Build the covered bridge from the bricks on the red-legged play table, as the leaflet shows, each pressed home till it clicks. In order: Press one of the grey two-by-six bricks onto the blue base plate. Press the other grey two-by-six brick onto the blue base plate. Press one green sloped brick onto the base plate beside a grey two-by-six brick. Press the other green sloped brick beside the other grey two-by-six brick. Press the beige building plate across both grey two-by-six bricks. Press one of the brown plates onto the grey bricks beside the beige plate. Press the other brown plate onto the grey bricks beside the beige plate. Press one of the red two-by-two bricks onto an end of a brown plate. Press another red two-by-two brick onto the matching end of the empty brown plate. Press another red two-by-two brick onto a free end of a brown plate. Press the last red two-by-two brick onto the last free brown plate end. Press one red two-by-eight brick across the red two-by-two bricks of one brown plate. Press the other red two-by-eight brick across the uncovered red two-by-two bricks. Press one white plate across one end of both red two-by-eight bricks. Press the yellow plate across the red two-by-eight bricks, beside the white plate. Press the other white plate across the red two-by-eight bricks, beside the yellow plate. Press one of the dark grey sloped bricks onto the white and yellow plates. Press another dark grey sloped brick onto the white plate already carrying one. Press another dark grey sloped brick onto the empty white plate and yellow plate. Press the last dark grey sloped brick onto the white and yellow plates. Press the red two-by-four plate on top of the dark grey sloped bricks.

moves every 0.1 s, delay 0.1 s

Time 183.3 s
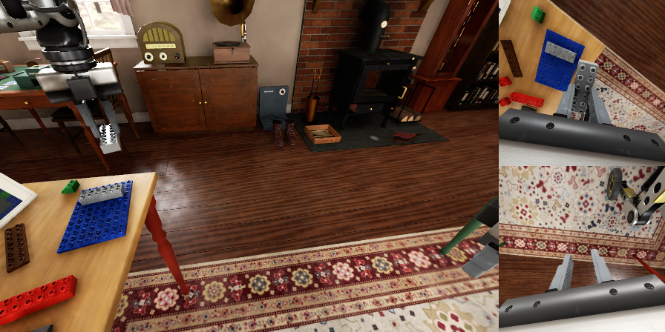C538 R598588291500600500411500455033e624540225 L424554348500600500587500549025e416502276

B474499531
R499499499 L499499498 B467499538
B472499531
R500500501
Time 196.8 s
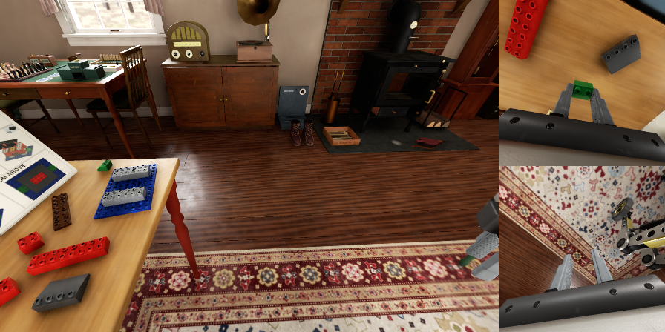C538 R598587292501600500452500412033e624538225 L336587214499600500485500599030e389543167

R500499500500482500500 L536495519500520499500
R500499500500482500500 L535494519500520499500
R500500500500483501500 L535494519500519499500e503490495
R500500500500483501500 L534494519500519500500e502490496
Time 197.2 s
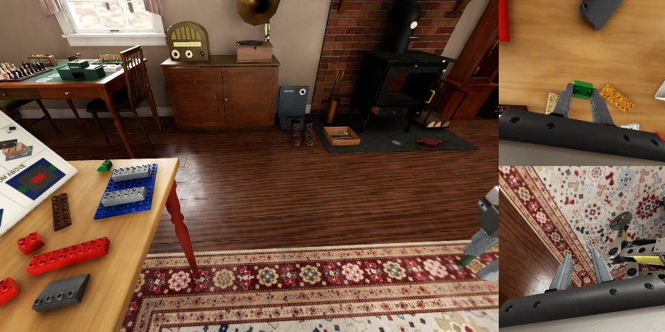C538 R597587292501600500478500403033e624539225 L351585222500600499514501599030e392542164

R500499500500482500500 L535494519500520500500e501496498
R500498500500482500500e500502501 L535494519501520499500e498500503
R500499500500482500500 L534494520500519499500e495500505
R500500500500483500500 L534494519500519499500e494501506
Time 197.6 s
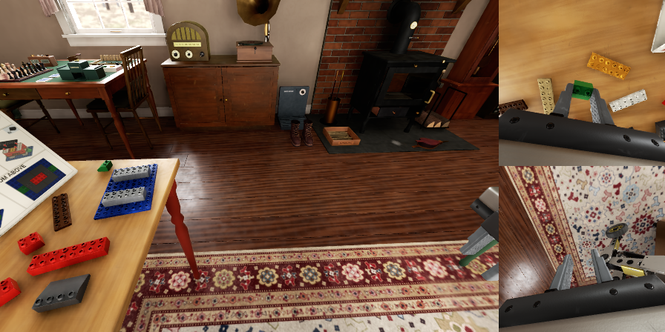C538 R598586292500600500504500400033e624538225 L366582230500600500542500591030e392539164

R500499500500483500500 L535495519500519499500
R500499500500482500500 L535498519500519499500
R500500500500482500500 L533501518500519500500
R500500500500482500500 L524506514501515500500
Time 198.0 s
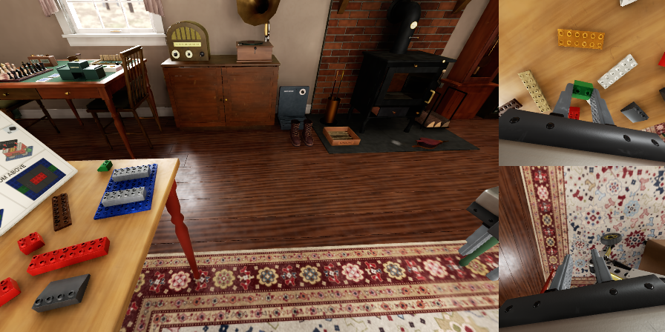C538 R598586292500600500530500405033e624538225 L381581238500600499566501576030e388538167

R500500500500484500500e500503500 L515509509501510499500
R500500500500490500500 L507507504500505499500
hold
hold
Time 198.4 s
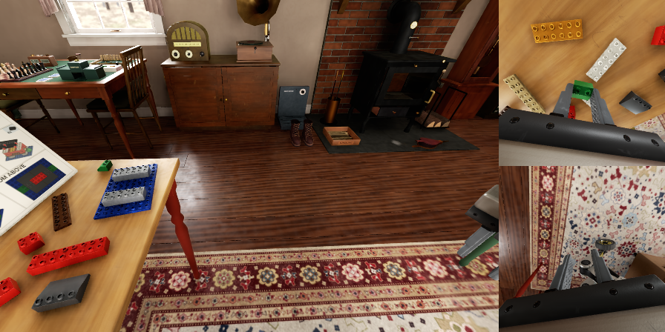C538 R597586292500600500548500412033e624539225 L387584242500600500575500566030e386537170

hold
B503500496
B513500485
B526499469
R500501501 B539498454
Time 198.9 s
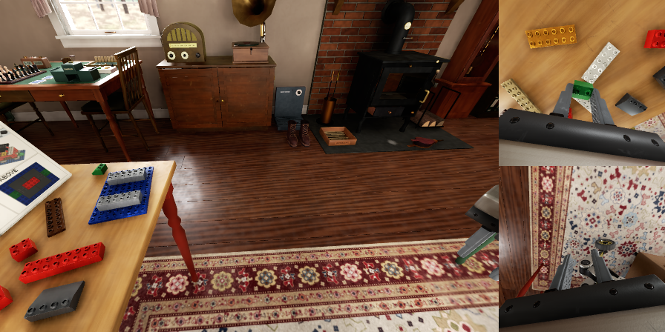C538 R597586292500600500547500412033e624539226 L386584242500600500575500566030e387537168

L500500502 B549498442
B556497434
R500500500 B559496429
B559496429
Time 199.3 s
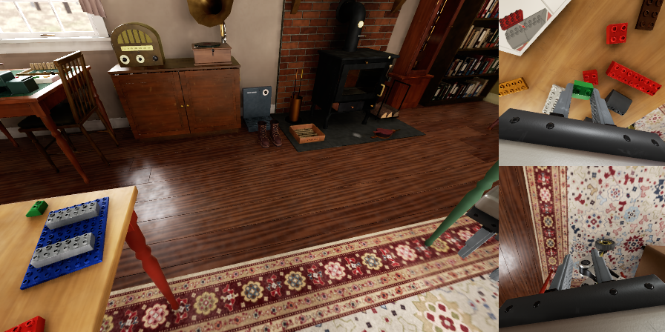C538 R598586291500600500547500412033e625539225 L387584242500600500575500566030e388537164

B556496433
L500500500 B549497441
B539498452
B527499466
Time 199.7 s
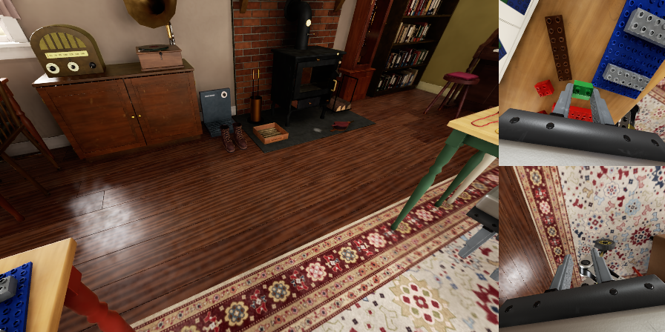C538 R598586291500600500547500412033e625539224 L387584242500600499575500566030e387537166

L500500498 B514500482
R500500500 L500500497 B507500500
B512500517
R499500501 B526501533
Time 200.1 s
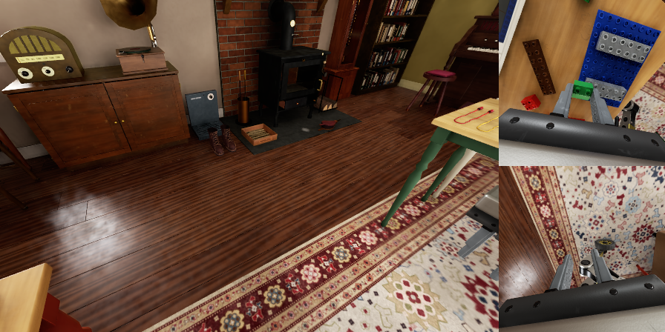C538 R598586292500600500547500412033e624539224 L386584241500600500575500566030e386537171

B540502548
R498500502 L499501501 B551503559
R499500501 B557503567
B560503570
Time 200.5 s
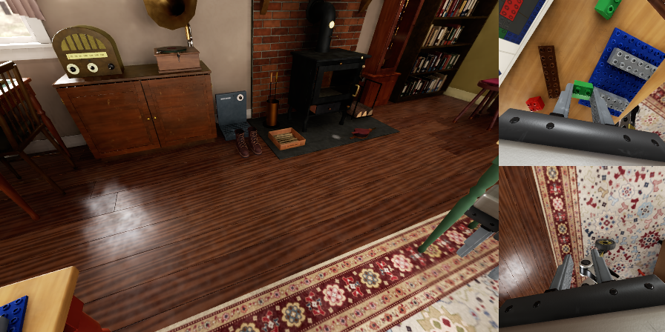C538 R597586292500600500547500412033e624539225 L386584241500600500575500566030e386537170

R500500501 L500500499 B558503570
L500500499 B554504565
B547503556
B537502544
